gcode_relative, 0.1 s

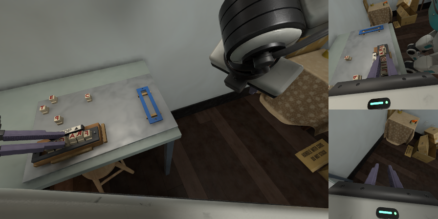R 420 -200 195, 48 -47 -74, -70 -72 0, 35. L 287 320 76, 38 -69 -62, -90 -43 -7, 21. Base. Camera 144 4 443, 59 3 -80, 5 -100 0

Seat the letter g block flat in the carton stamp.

T2 G91 G1 X0.0 Y0.6 Z-0.9 A0.3 B0.2 C0.0 S0.5
